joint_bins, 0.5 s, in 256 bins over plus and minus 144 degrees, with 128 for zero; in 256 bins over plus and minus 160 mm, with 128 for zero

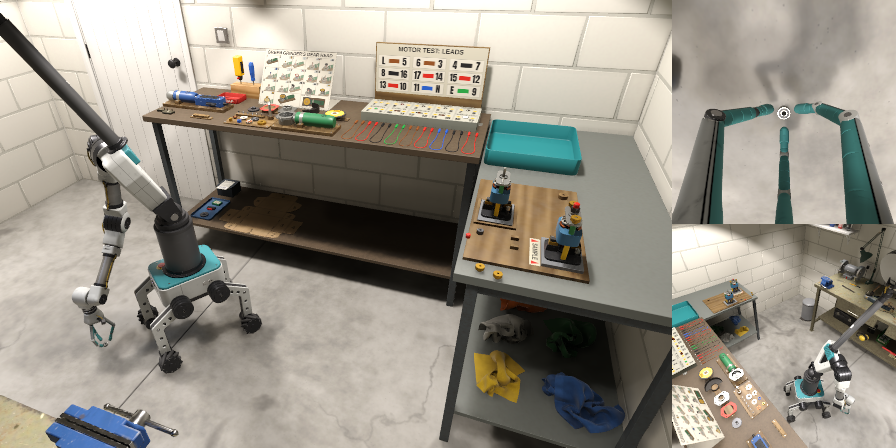R joints 29 13 -51 56 14 -50 48, 430 -152 33, 0 0 -100, 100 -9 0, 37, tips 0 -25 200, 21 12 200, -21 13 199. Torso joints 76. Base. Camera 319 1747 1658, -47 -70 -54, -82 57 -2

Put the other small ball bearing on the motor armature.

129 127 128 124 128 130 127 53 128 128 128 128 128 128 128 128 128 128 128 128 128
